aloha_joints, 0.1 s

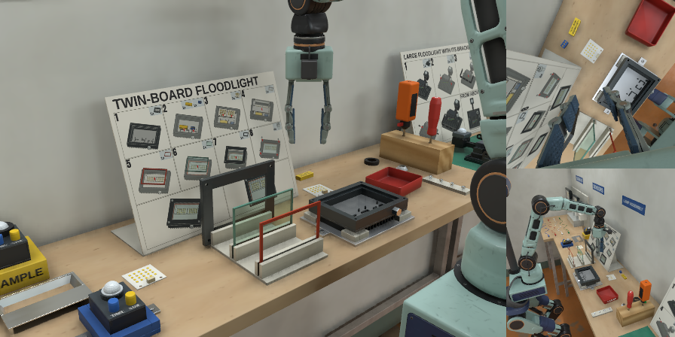R joints 14 16 12 94 -5 70 44, 502 -45 176, 0 -3 -100, -70 -71 2, 54. Torso joints 231. Base. Camera -226 703 483, 73 -59 -35, -63 -77 0
[0.243, 0.284, 0.201, 1.637, -0.090, 1.223, 0.762, 0.39, 0.231, 0.000, 0.000, 0.000]

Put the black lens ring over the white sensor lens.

[0.295, 0.336, 0.152, 1.603, -0.096, 1.188, 0.744, 0.39, 0.231, 0.000, 0.000, 0.000]
